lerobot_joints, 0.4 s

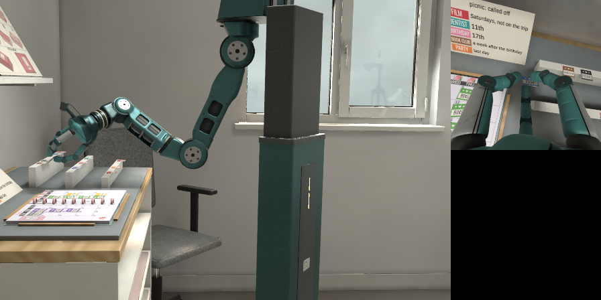R joints -32 16 111 45 -70 93, 499 360 985, 62 46 -64, 40 -88 -26, 19, tips 0 -18 152, 16 9 152, -15 8 152. Torso joints 665. Base. Camera -799 1478 1205, 52 -84 -12, -85 -53 2
{"j1.pos": -32.0, "j2.pos": 16.4, "j3.pos": 111.1, "j4.pos": 45.1, "j5.pos": -70.4, "j6.pos": 93.3, "grip.pos": 13, "thumb_x.pos": 0.0, "thumb_y.pos": -17.6, "thumb_z.pos": 151.7, "index_x.pos": 15.8, "index_y.pos": 9.1, "index_z.pos": 152.0, "middle_x.pos": -14.6, "middle_y.pos": 8.5, "middle_z.pos": 151.8, "t1.pos": 664.9, "forward.pos": 0.0, "left.pos": 0.0, "turn_left.pos": 0.0}

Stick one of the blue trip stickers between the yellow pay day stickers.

{"j1.pos": -42.0, "j2.pos": 11.0, "j3.pos": 120.3, "j4.pos": 35.8, "j5.pos": -75.6, "j6.pos": 106.5, "grip.pos": 10, "thumb_x.pos": 0.0, "thumb_y.pos": -16.7, "thumb_z.pos": 151.6, "index_x.pos": 12.5, "index_y.pos": 7.4, "index_z.pos": 151.7, "middle_x.pos": -12.2, "middle_y.pos": 6.6, "middle_z.pos": 151.5, "t1.pos": 664.9, "forward.pos": 0.1, "left.pos": 0.0, "turn_left.pos": 0.0}
